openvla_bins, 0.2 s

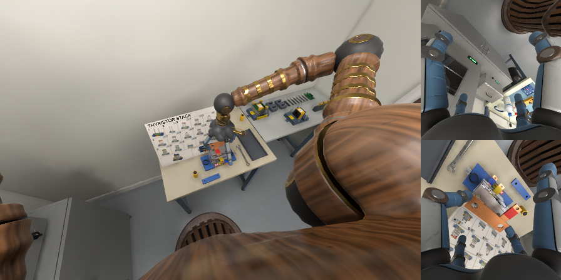R 56 22 776, 1 58 82, -93 30 -20, 110, tips 0 -64 179, 126 0 173, 0 65 179, -116 0 177. L -523 344 170, 0 57 82, 93 -31 22, 195, tips 0 110 179, 110 0 179, 0 -110 179, -110 0 179. Base. Head -22 55. Camera 851, 0 -57 -82

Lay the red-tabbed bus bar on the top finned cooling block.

129 132 135 125 129 127 124 128 128 128 128 128 128 128 128 128 128 128 128 128 128 128 128 128 128 255 128 128 128 128 128 128 128 128 128 128 128 128 128 128 128 128 128
